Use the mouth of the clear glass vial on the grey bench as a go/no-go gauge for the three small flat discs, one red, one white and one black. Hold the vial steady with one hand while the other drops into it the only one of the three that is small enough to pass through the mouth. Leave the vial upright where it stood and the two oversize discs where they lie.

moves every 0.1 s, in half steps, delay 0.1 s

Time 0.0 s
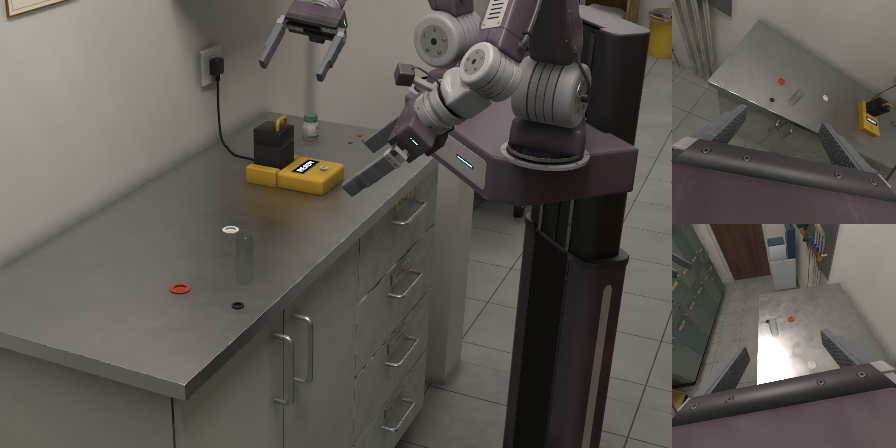C524 R481635741464558427408491538110e540550762 L512640627436567537529476593110e578549640

hold
R496494488494498501500 L490506504498502500500
R489486471486496504500 L478518512496504501495
R478482451479494505500 L458532519496506501500
R471482432471494507495 L445542525494508499487
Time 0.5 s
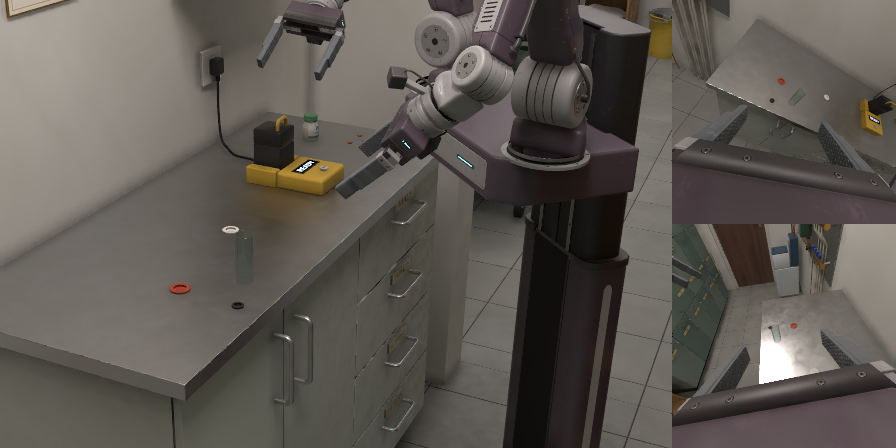C524 R479633735465551421407492537110e536551763 L507644629437568537532478592105e575551638

R467494416465494507500 L438550528492510499500
R466514408463498508490 L438554528492510501490
R470538410468502505500 L439556526490510502500
R477556415476506502495 L441558527490510500490
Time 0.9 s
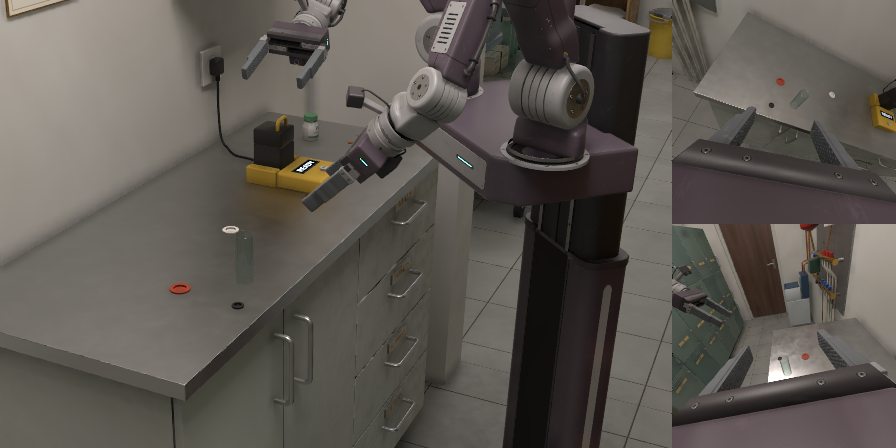C524 R471635716465528411407497536100e520559765 L493655635440571538539484591085e562556634

R484572424482508499500 L445558527492510501500
R490584433490510498495 L447560524492510501490
R495592440495510497500 L447562522490510502500
R498598448500508498495 L449562524490510502490
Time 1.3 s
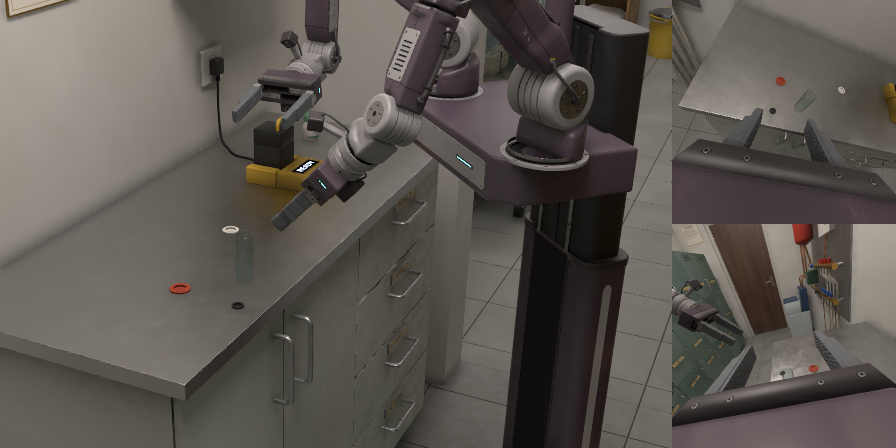C524 R468653701460520411409502541090e501576761 L481669641444573538546489588065e548565633

R501600453504508497500 L453564523492510501500
R503604457507508495495 L455566523492510501500
R506606461509508495500 L457570521490510502500
R509606464512508496500 L461572520490510502500
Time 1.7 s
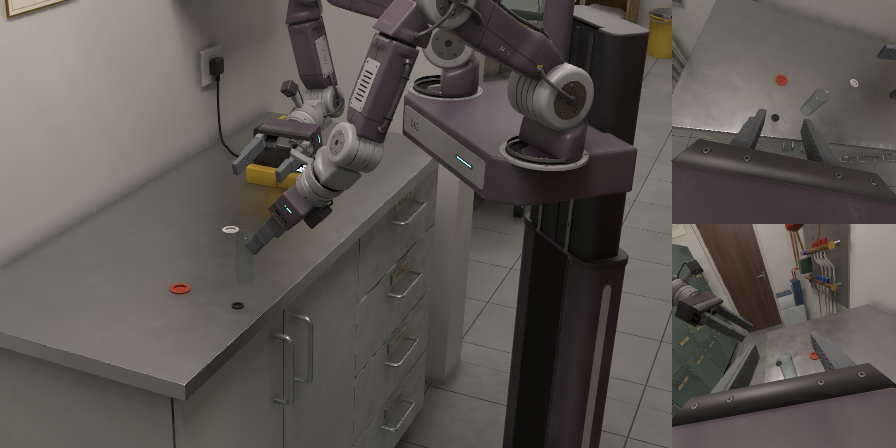C524 R468675691456524414411503546080e489596751 L471684646447575538553495585055e536577634

R512600472514506496500 L466568517492508501500
R511588478514504498500 L474560514494506501500
R510568484512504498500 L483548511494506501500
R509548491508502499500 L491536507494504501500
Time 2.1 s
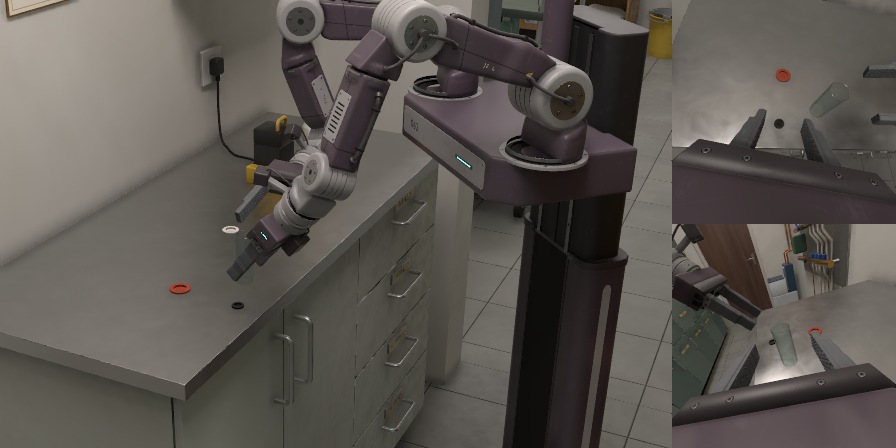C524 R469694686453532418413501549080e486611741 L464697649449577538558498582055e529589635

R507528495506502499500 L497522505496502501500
R504512497 L500508502
hold
hold
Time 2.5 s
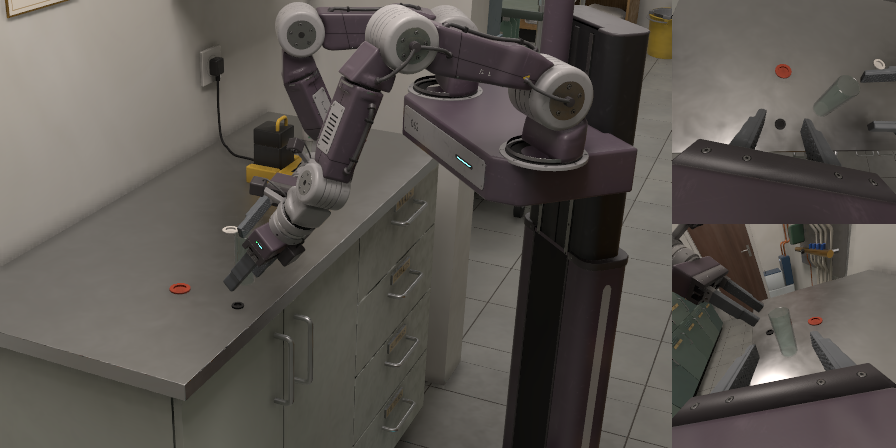C524 R470698685453534419414500550080e486614739 L464700649449578537559500581055e527591635

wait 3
R502496502 L502496500
L504496501
hold
hold
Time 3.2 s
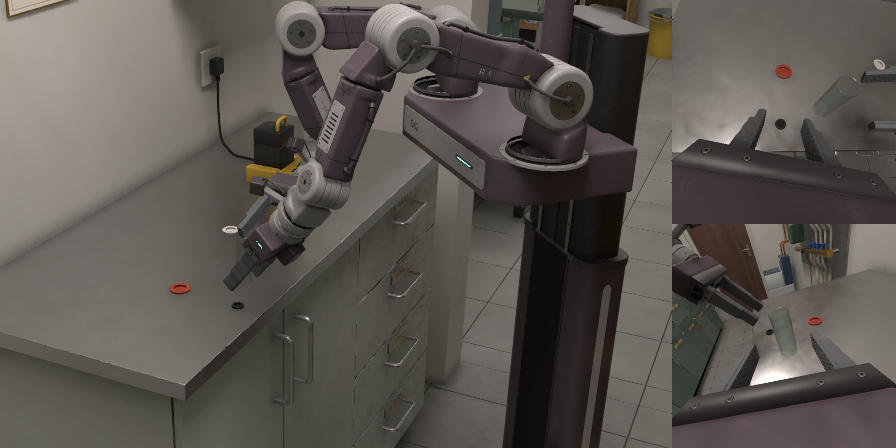C524 R470698685453534419414500550080e486613739 L464700650449578537559500581055e527591635

R500498498 L500500500
R492504485 L496508503
R483512468 L493518507500500500494
R477518455 L491526509
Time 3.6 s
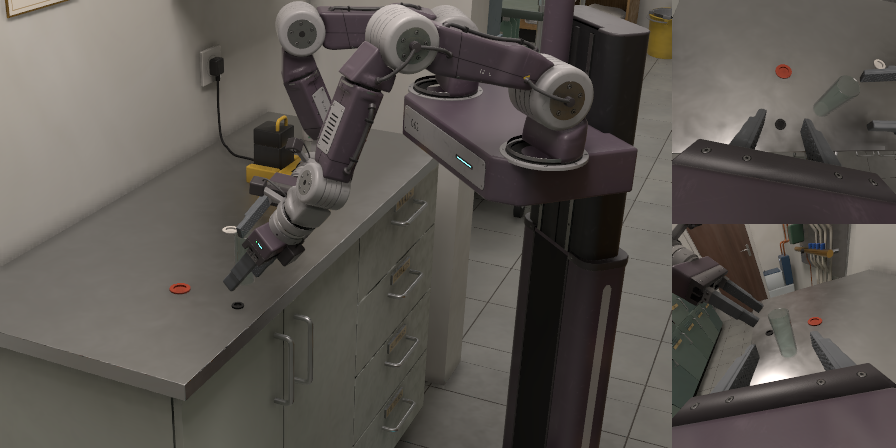C524 R468699683453534419414500550080e486614735 L463701650449578537559500581055e526593636

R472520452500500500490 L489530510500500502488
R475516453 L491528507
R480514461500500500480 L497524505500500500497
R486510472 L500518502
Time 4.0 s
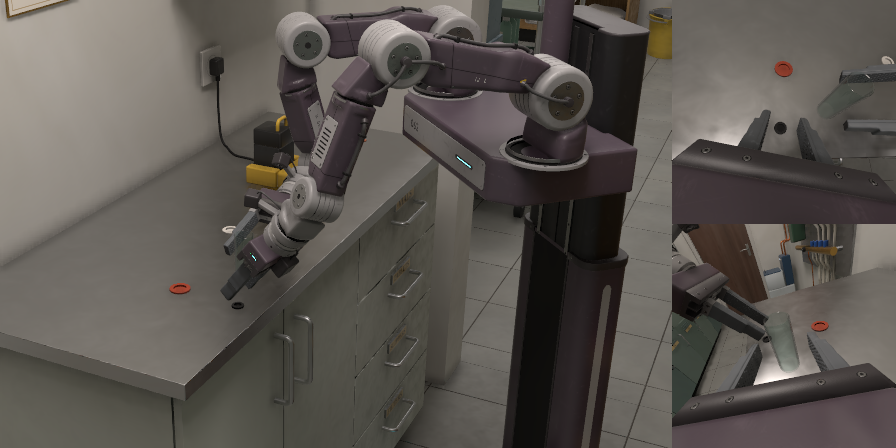C524 R463703673453534418413500550060e488617726 L461708652449578537559500581040e524599637

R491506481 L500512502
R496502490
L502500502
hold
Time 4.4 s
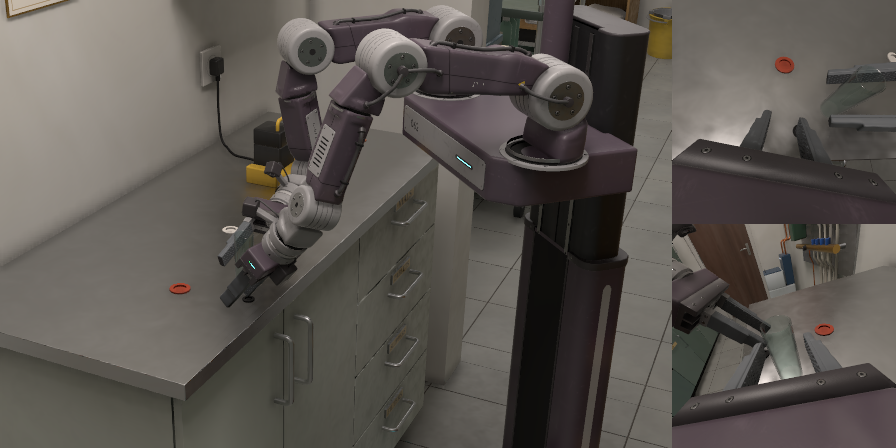C524 R460705669453534418413500550060e489618724 L460710652449578537559500581040e524601637

hold
L504478501
L507456505
L514440510
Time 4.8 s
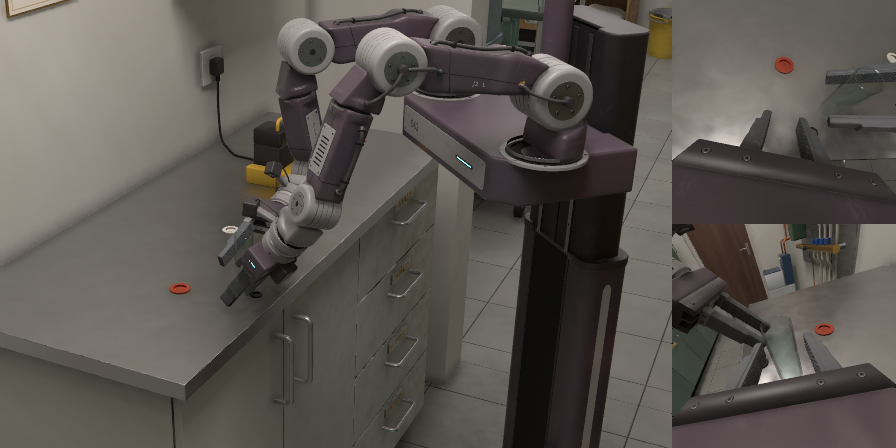C524 R460705669453534419413500550060e489618724 L461707652449578537559500581040e525597637

L523436517
L534440525
L544452534
L552470538
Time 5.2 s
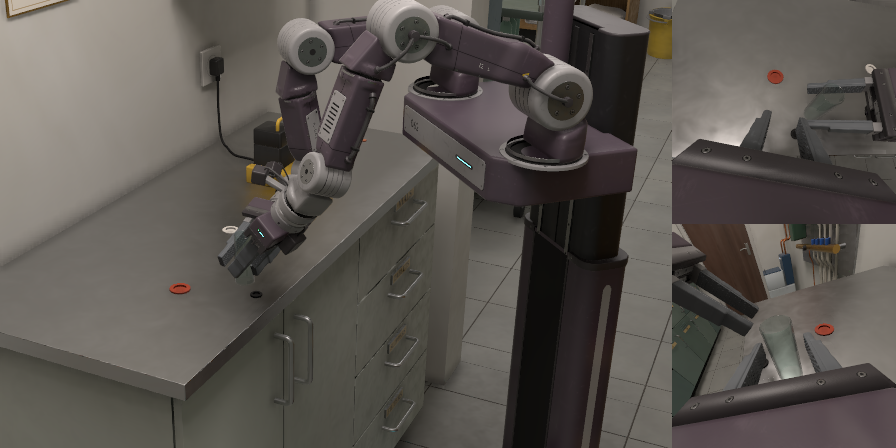C524 R461704669453534418413500550060e489618724 L466695656449578537558500581040e529583641

L557488544
L557508544
L553526540
L545544531
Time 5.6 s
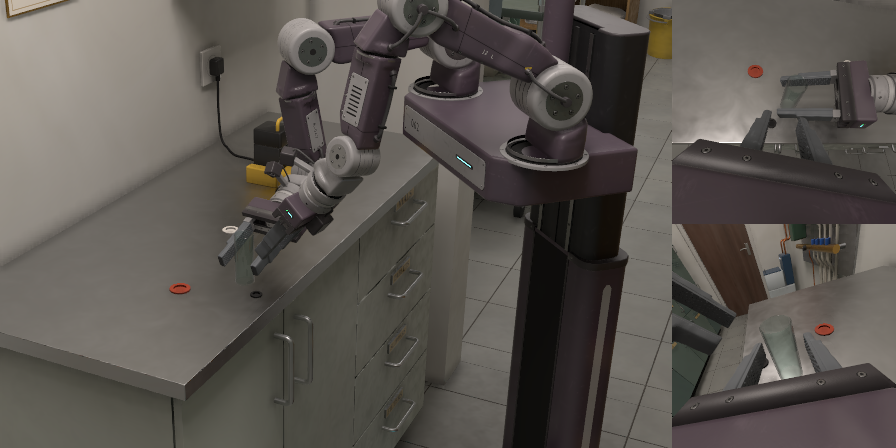C524 R461704669453534418413500550060e489618724 L478694665449578537559500581040e530580645

L536556525
L525556516
L516550510
L507538505
